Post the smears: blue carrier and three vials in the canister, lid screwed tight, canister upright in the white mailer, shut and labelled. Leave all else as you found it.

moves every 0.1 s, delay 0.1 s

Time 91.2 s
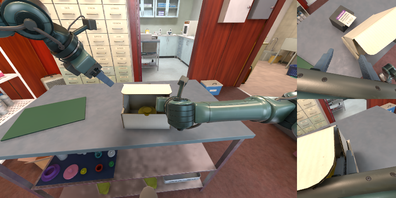C535 R520574345502545589600505495002e594550298 L462544339530581550562523425064e387506265 E500534

L548496505492521511500
L552500504492519510500e552487534
L552502504492518509500e555491531
L552503504493518509500
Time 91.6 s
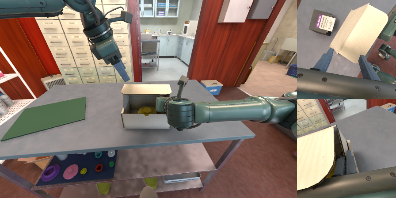C535 R520574345502545589600505495002e594550298 L481541340528592528530519407064e406500280 E500534

L545505504494516508500
L535507503495512506500
L524512503497508504500
L514518503
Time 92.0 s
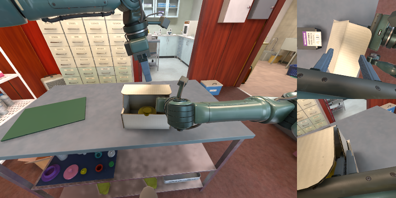C535 R520575345502545589600505495002e594550298 L501543342522597512505511401064e429501291 E500534

L507521502
L504521499
L502516498
hold
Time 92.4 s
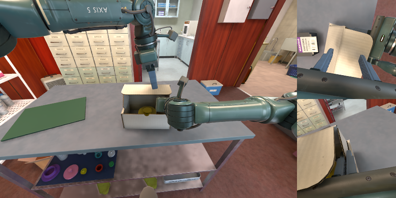C535 R520575345502545589600505495002e594550298 L506552342520597511502510401064e433504294 E500534

hold
L500500500
hold
R500501501499500500513
hold
